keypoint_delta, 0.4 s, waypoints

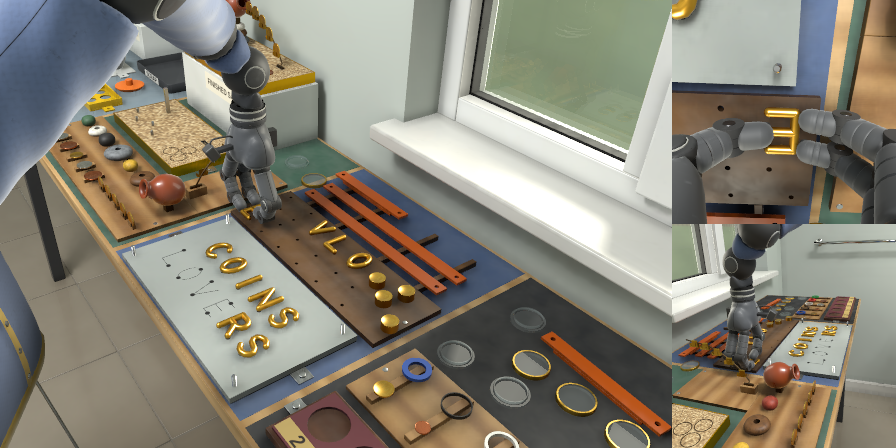R -133 622 984, 1 100 -1, -56 1 83, 20, tips 0 -21 159, 15 22 161, -15 23 160. Base. Camera 623, 1 55 84, 100 -2 0

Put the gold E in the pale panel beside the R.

R500487500496501504502501496t500500498i500495498m500495498 B500500500
